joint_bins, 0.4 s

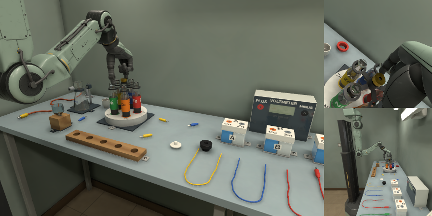R joints -6 -8 129 3 -84 -4, 489 76 206, 0 0 -100, 98 19 0, 52, tips 19 9 148, 19 109 150, 8 52 89, -13 49 80. Torso joints 787. Base. Camera -175 -584 427, 78 51 -37, 55 -84 -1

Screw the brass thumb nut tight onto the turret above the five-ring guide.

158 156 99 200 102 20 82 128 137 128 128 128 128 128 128 128 128 128 128 128 128 128 128
